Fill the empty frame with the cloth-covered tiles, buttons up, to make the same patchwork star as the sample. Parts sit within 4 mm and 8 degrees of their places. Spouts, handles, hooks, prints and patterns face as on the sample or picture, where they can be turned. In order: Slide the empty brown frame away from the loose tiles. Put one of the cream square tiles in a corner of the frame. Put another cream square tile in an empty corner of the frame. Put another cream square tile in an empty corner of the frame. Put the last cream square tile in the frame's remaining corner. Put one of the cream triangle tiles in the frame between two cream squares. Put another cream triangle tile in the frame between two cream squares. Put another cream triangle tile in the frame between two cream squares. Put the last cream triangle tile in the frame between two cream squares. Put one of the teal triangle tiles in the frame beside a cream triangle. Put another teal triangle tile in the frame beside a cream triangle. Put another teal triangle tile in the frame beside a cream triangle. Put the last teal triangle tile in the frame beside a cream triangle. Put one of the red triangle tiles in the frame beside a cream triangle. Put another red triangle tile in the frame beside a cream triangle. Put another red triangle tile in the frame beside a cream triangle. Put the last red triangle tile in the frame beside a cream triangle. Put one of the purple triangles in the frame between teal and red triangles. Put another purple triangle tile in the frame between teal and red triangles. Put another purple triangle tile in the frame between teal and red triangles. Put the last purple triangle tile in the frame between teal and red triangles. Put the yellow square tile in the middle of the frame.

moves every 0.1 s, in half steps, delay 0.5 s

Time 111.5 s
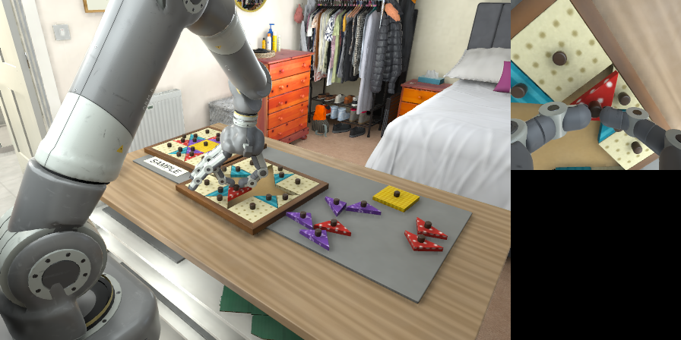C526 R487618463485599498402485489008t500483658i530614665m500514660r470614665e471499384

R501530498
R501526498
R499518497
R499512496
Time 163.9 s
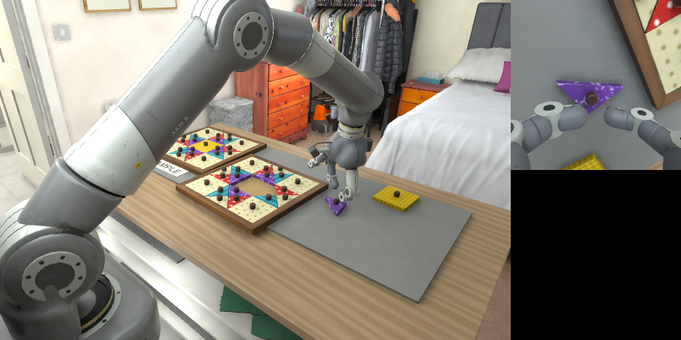C526 R555621459496599515476484596016t500479658i530621661m500519660r470622659e491514387

R500518500t500505500
Rt500505500m500495500
R500504500t500504500m500495500r500503497
Rt500499500m500499500
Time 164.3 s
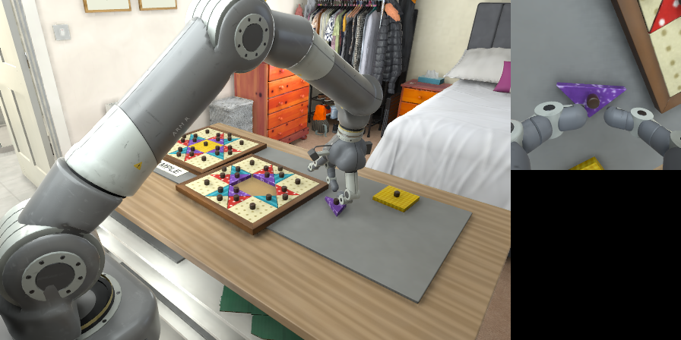C526 R555623459496599515476485596016t500479658i530619662m500519660r470622659e492515388

Rt500500499i500499501m500497498r500502498
R500500500i500497503r500501499
R498484499500502500500t500501499i500496503m500496498r500500499
R493464502500506500500t500502499i500496503m500497499r500500499
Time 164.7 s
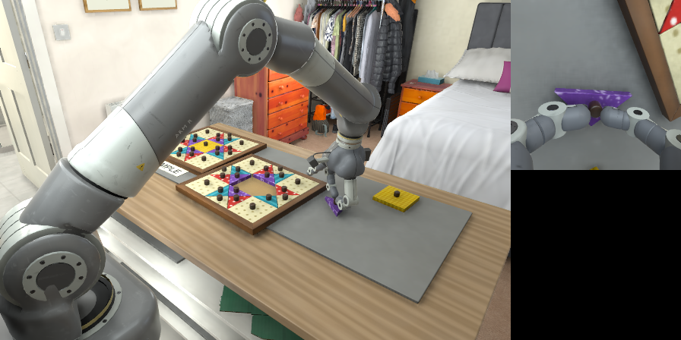C526 R555627459496599515476485596008t500483658i530624658m500514661r470621660e493516388

R466454511500524500500i500497502r500501499
R435456521500542500500i500495504
R411470529500554500500
R399490531500560500500
